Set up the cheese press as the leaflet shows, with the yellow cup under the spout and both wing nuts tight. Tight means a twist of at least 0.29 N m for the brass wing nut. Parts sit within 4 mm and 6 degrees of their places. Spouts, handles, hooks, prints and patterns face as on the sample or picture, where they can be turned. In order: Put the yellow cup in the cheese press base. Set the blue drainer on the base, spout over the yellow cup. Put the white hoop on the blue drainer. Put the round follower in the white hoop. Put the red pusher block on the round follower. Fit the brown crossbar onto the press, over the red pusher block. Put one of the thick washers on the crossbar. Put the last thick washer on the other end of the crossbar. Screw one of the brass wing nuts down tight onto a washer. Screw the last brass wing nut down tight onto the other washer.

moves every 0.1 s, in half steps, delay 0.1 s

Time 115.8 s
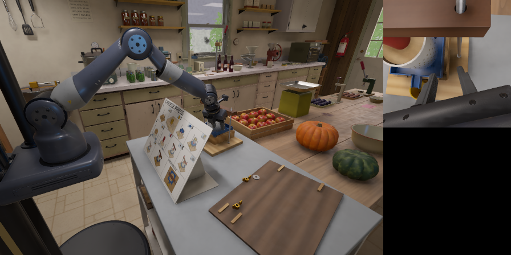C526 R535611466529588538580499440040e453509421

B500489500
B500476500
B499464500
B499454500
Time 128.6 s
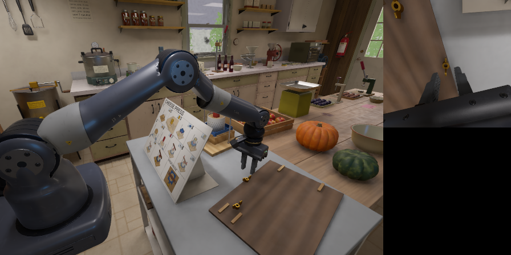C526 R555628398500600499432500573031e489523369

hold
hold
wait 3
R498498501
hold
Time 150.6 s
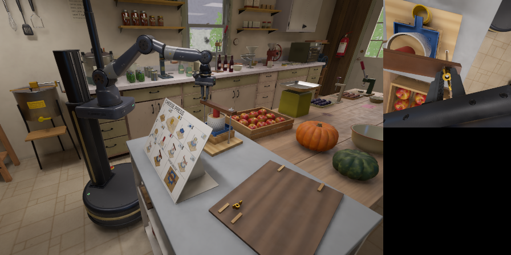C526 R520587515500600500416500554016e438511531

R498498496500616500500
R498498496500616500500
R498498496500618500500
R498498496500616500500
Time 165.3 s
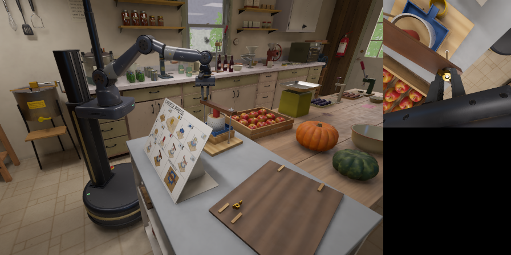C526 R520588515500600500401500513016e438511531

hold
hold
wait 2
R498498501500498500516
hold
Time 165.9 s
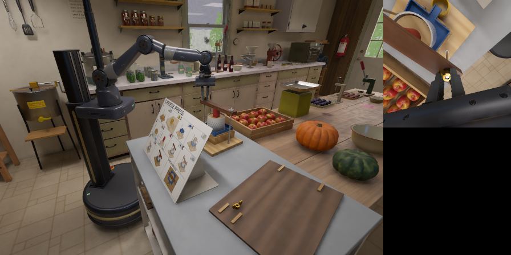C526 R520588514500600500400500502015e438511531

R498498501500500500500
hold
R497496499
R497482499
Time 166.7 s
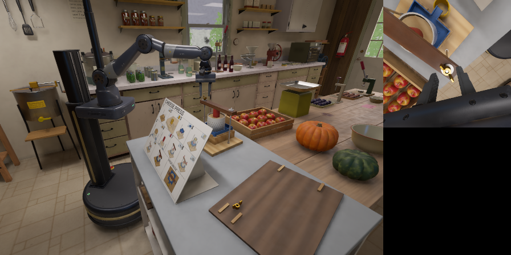C526 R520581514500600500400500497042e437510531

R498434476500444500500
R497450479500450500500
R497468486500466500500
R499482494500482500500
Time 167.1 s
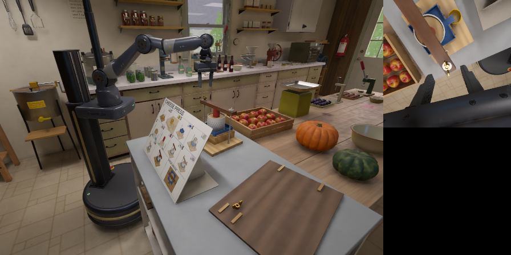C526 R520567510499600500407499464053e437511530

R499494498500494500500
hold
hold
hold
B496495500
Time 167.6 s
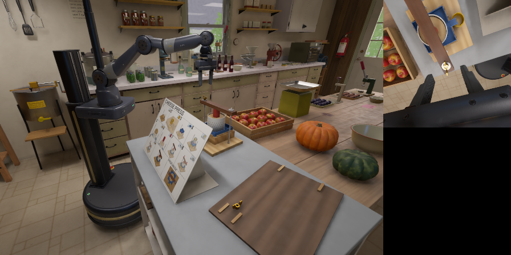C526 R520565509499600500410499456053e438512529

B488486501
B480476502
B473468503
B467461503
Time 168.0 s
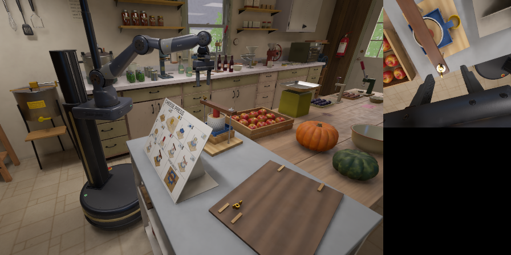C526 R515565505499600499410499456053e432511525

B463456503
B460452503
B460452504
B460452504
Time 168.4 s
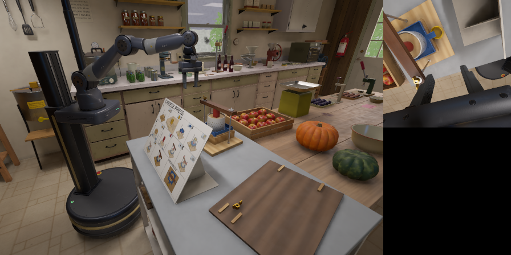C526 R496565491500600499411499455053e414511510

R497498499 B463456503
B467461503
B474469502
B481477501
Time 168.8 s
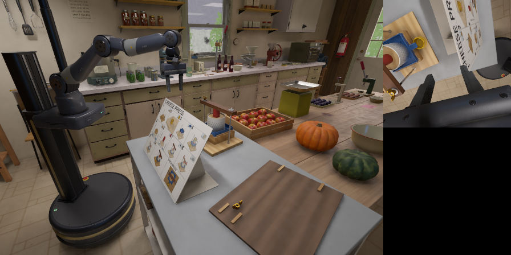C526 R477565476500600500411500454053e395512494

B489487501
B497495501
B504496500
B509490500
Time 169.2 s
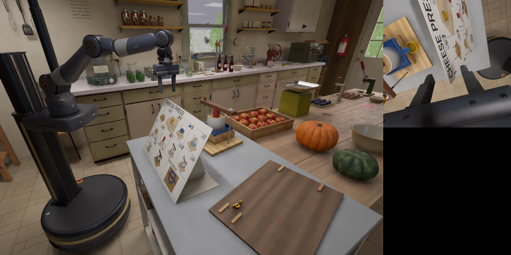C526 R471565471500600500411500454053e389512489

B513482501
B518475502
B522469503
B526464503
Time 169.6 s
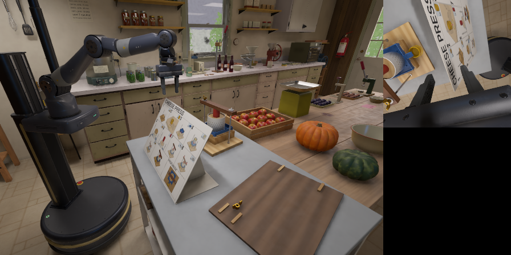C526 R476565464500600499411499454053e393512481

B530459503
B534455503
B536452503
B538448504
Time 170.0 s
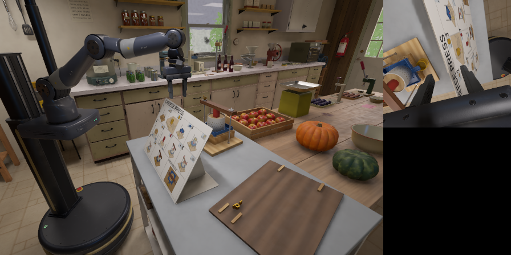C526 R486565446500600499412499453053e404512463

B539446504
B541445504
B542444504
B542443504
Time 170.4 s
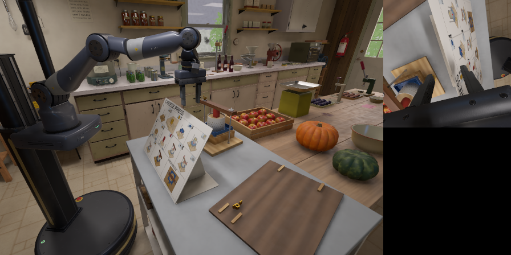C526 R501565423500600500412499452053e418512439

B541444504
B540445504
B539447504
B537450503
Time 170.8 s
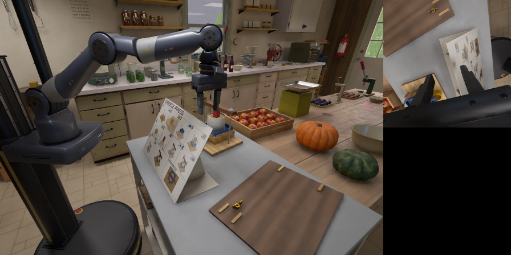C526 R516565399500600500413499451053e433512414

B534455503
B531459503
B528462503
B523468502
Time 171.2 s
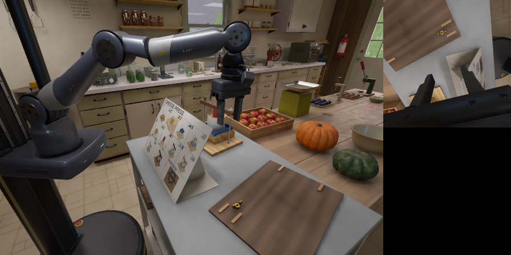C526 R530565379500600500413499450053e446511393

B519474502
B514480501
B509487501
B505493501
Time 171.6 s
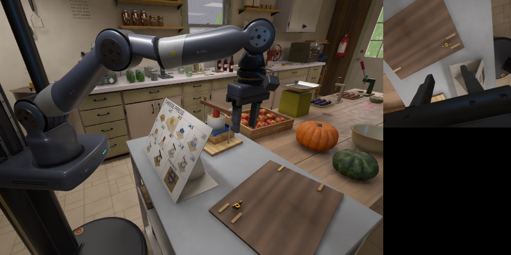C526 R537565367499600500414499450053e453511381

hold
hold
hold
hold
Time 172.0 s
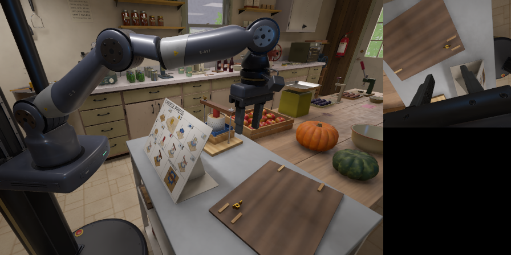C526 R538565366500600500414499449053e455511379

R497502499
R497518499
R497538499
R497566499
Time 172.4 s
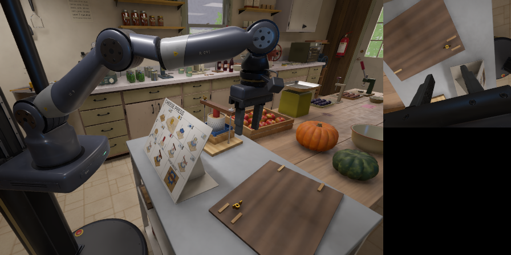C526 R538567366500600500414499449053e454511379

R496588497
R496600497
R496602497500502500500
R496602497
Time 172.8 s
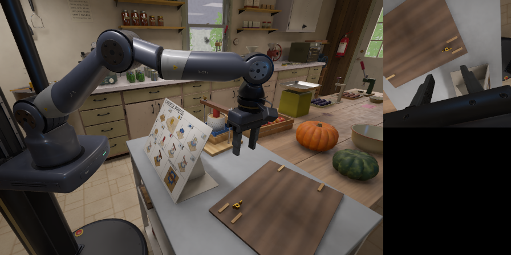C526 R538585365499600500414499449053e455513379

R498606496
R498606496
R496604497
R496598497499502498500
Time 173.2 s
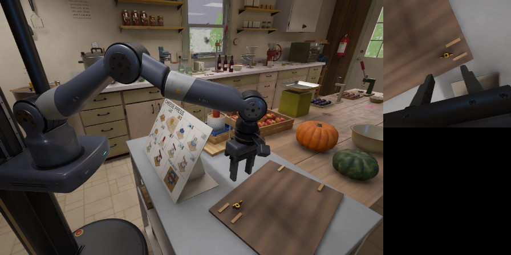C526 R538608365499600500413499450053e459520378

R497588499
R497568499
R497544499
R499520498
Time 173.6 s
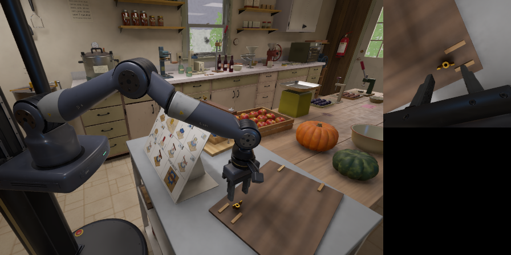C526 R537627365499600499413499451053e463530377

hold
hold
hold
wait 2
R500516500502496499500
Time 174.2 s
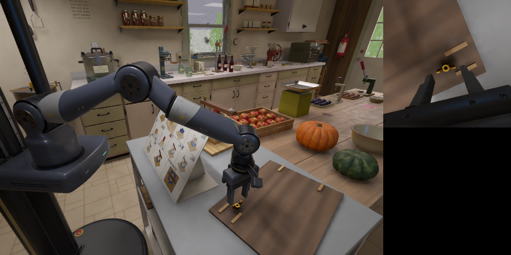C526 R537630364500600499413499451053e463531377

R503532501502494499500
R503536501500496500500
R500528500
R497514499
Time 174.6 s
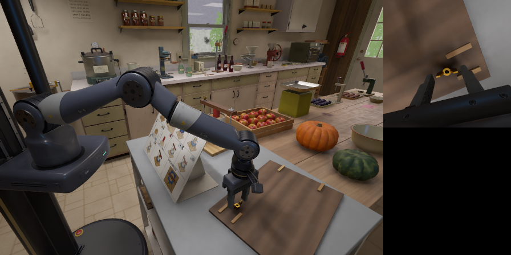C526 R538636365500600500414500448053e464536377

hold
hold
R500498500500500500484
hold
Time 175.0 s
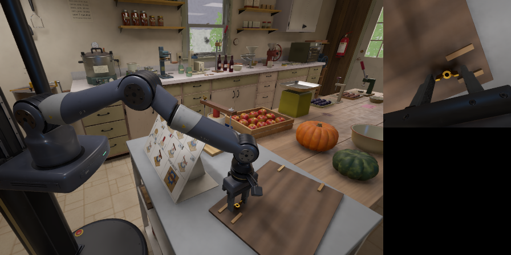C526 R538638365500600500415500448053e465537377

hold
hold
R497496499
R497478499
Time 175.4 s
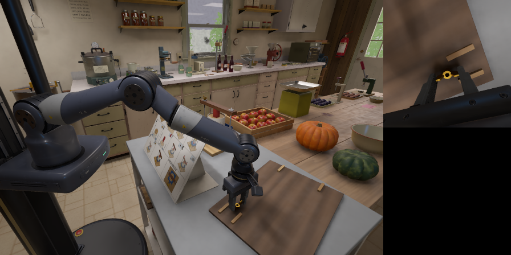C526 R538638365500600500415500448042e465537377

R496456497500498500500
R496428493500492500500
R493410488500488500500
R491398484500484500500
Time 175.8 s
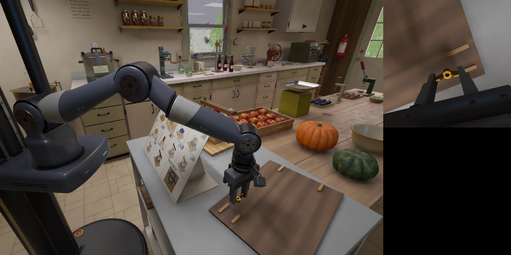C526 R538626364500600500417500445042e463531377

R490394482500482500500
R492392481500482500500
R492392481500482500500
R492392481500482500500
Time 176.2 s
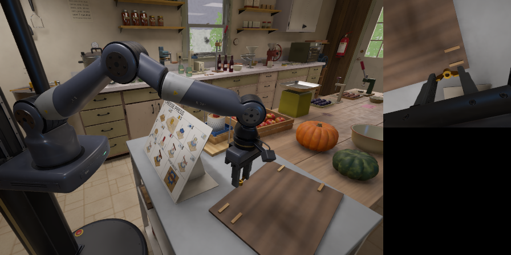C526 R536603360500600499425500434042e458518376

R490394482501482502500
R490392482500480500500
R490392482500480500500
R490398482500482500500
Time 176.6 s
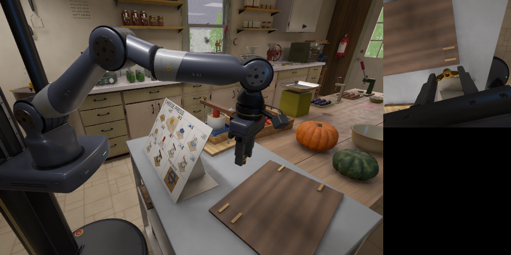C526 R535580356500600499435500424042e453510374

R493408483500484500500
R493428488500488500500
R495454491501492502500
R497476495
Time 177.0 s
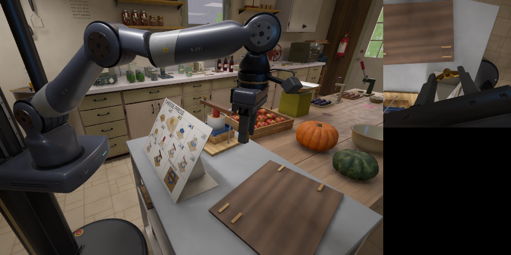C526 R534563353500600500443500418042e451508373

hold
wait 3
R498500501
R497500504
hold
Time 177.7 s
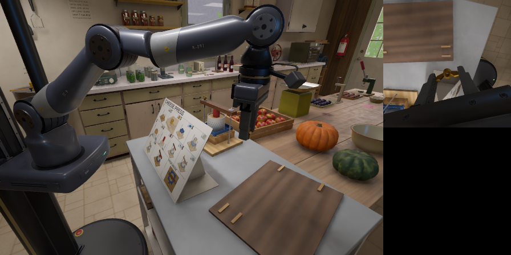C526 R534561352499600500444500417042e452510373

hold
hold
B499502499
B494507497
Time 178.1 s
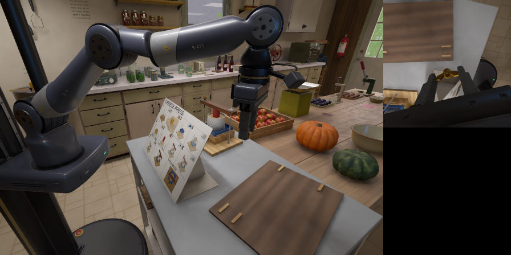C526 R534561353499600500444500417042e452509373

B488515495
R495496503499500498500 B481522492
B476529490
B471536487
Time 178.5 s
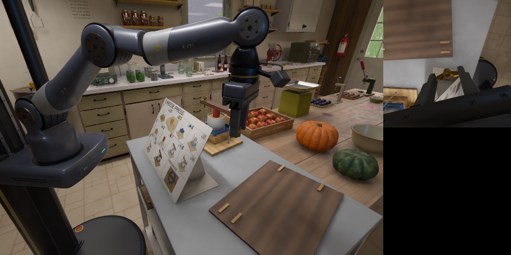C526 R528561357500600500442500418042e447509378

B467541485
B464546483
B460549482
B459551482
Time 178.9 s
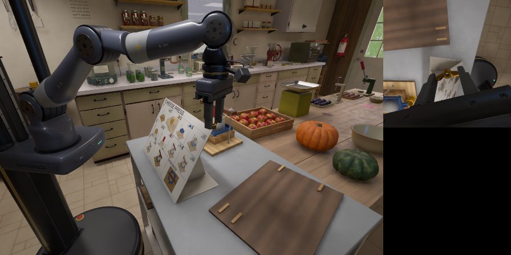C526 R513561369500600500439500421042e434509393

B457554481
B458553481
B459552481
B460550482
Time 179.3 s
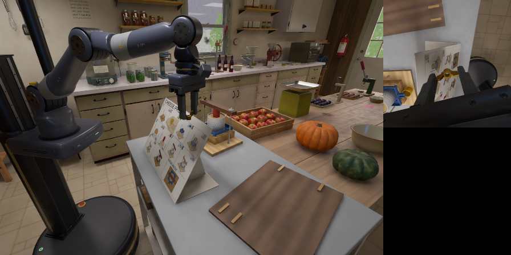C526 R495561386500600500434500425042e418509413

B463546483
B467541485
B471536487
B475530489
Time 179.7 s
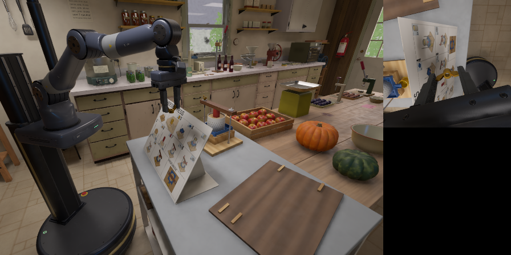C526 R481561400500600500431500428042e405509432

B481523491
B487516494
B493508497
B498506498
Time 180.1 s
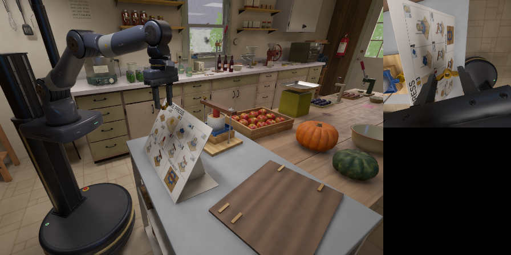C526 R475561407500600500429500430042e398509443

R498498496 B499512497
B499525493
B497538489
B497549486
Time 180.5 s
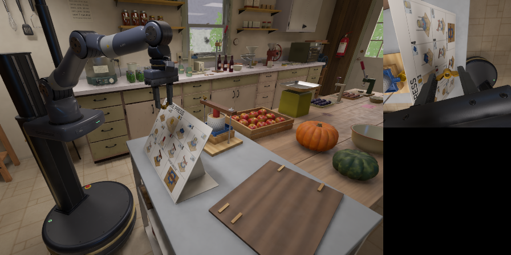C526 R475561411500600500428500431042e399509447

B496556485
B496560483
B496562482
B496562483
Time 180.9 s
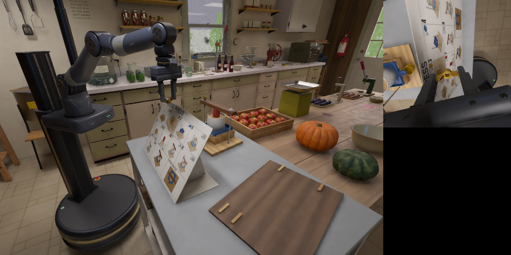C526 R477561428500600500424500434042e403509466

B496559484
B497553485
B498544487
B498534490
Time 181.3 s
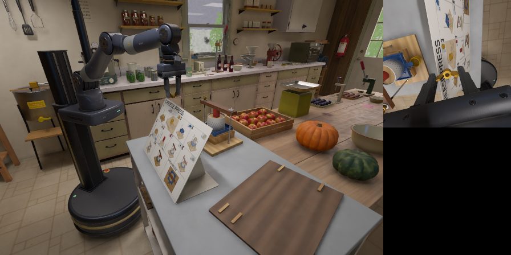C526 R481561445500600500421500438042e408509487

B498522494
B499510497
B502505498
B507510496
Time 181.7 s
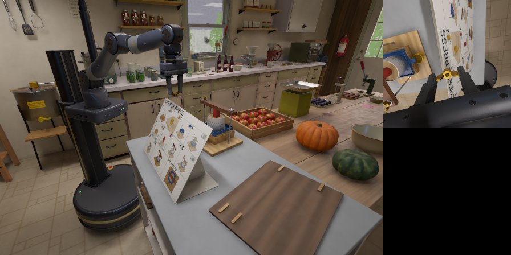C526 R482561450500600500420500439042e410509495

B512519493
B517528491
B521536489
B526543486
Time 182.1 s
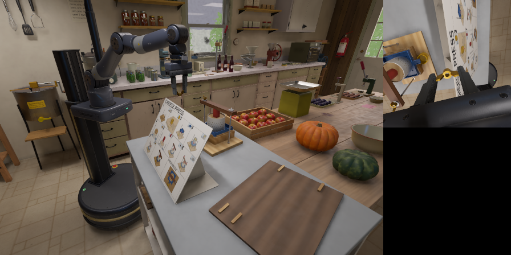C526 R488561452500600500419500441042e417509499

B529547483
B532551482
B534555481
B535557481
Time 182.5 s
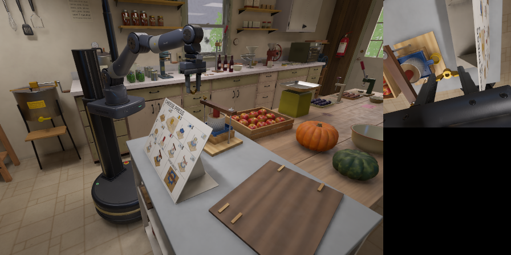C526 R504561459500600500416500445042e434509508

B535558480
B536558480
B535556481
B533553482
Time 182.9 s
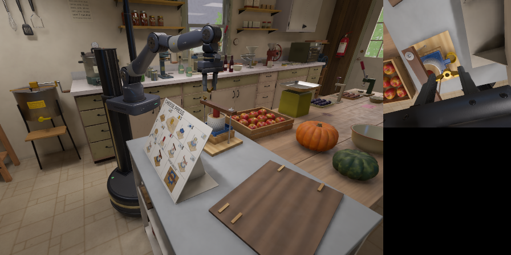C526 R524561465500600500413500451042e456509518

B530548483
B527544485
B523539487
B519531489
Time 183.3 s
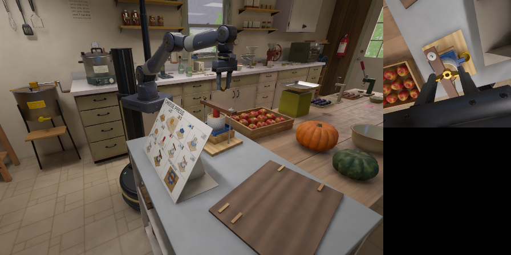C526 R540561469500600500411500455042e476509526

B514523492
B509515495
B504508497
hold
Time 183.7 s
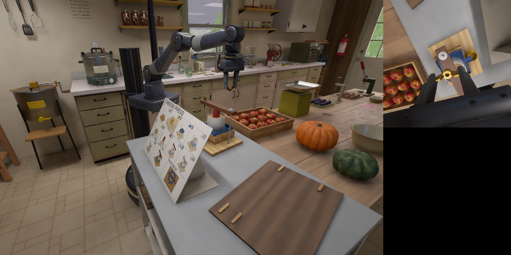C526 R547561471500600500410500457042e486509530

hold
hold
hold
hold
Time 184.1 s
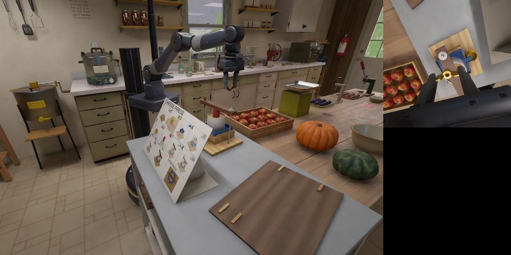C526 R547561471500600500410500457042e486509530

hold
R503512501
R506528499
R511542499
R512548498
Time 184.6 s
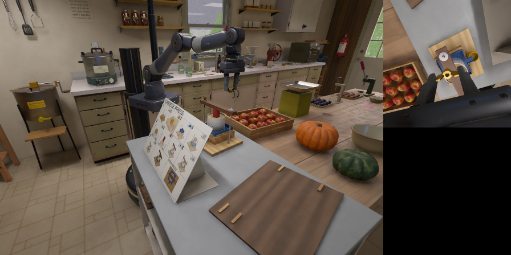C526 R548564471500600500410500457042e487510530

R512540498
R508528498
R502512499
hold
